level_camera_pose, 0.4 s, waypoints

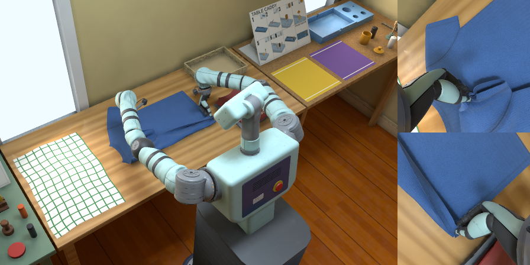R 135 1461 1473, 49 57 -66, -35 82 46, 0, tips 13 32 105, 19 42 105, 4 40 104. L -203 1457 1328, 49 76 -42, 58 -65 -50, 0, tips 11 -34 105, 18 -40 105, 3 -42 106. Base. Camera 1491, 4 73 68, 100 -6 0
R534865618549557434465582546000t500500500i500500500m500500500 L449864582549576458558435450000t500500500i500500500m500500500 B500500500

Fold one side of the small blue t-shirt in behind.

R532866620549558435465581546000t504530484i497480490m501493496 L448865585548577458558436450000t505467483i496521489m501511493
